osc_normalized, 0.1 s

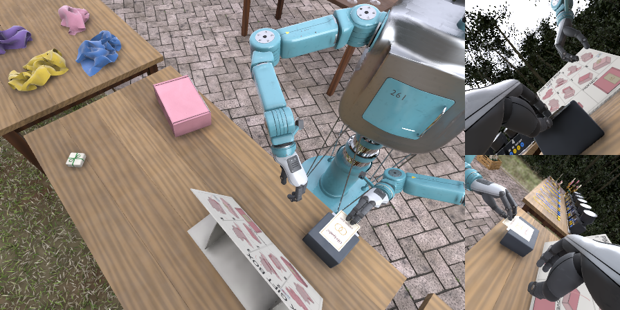R 540 -215 952, 3 -2 -100, 53 85 0, 31, tips 15 24 124, 21 70 125, 4 70 125. L 486 0 861, 81 -27 -52, -50 17 -85, 0, tips 16 -41 124, 21 -53 125, 4 -54 125. Base. Camera 953 -208 1669, -50 -24 -83, -50 87 4

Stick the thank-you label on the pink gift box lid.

[0.000, 0.000, 0.000, 0.000, 0.000, 0.000, 0.35, 0.000, 0.000, 0.000, 0.000, 0.000, 0.000, 0.000, 0.000, 0.000, -0.011, 0.005, 0.038, 0.000, 0.000, 0.000, 1.00, 0.000, 0.000, 0.000, 0.000, 0.000, 0.000, 0.000, 0.000, 0.000, 0.000, 0.000, 0.000]
